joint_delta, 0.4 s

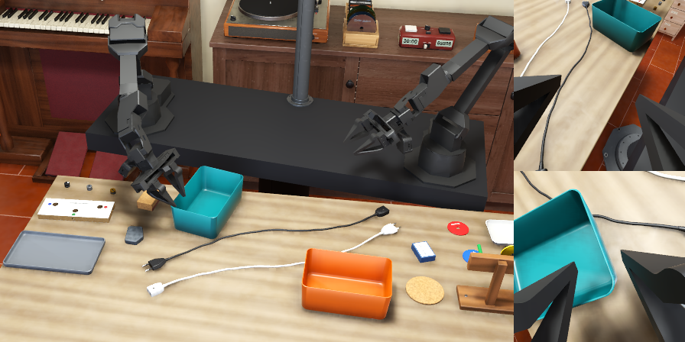R joints 22 27 86 37 55 110, 503 -181 111, 5 56 -83, 96 -25 -11, 39. L joints 46 -34 154 73 9 93, 259 226 184, 48 -69 -53, -86 -49 -13, 66. Camera 1724 316 1137, -79 -19 -58, -25 97 2

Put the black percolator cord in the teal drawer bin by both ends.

R509551425505544493500
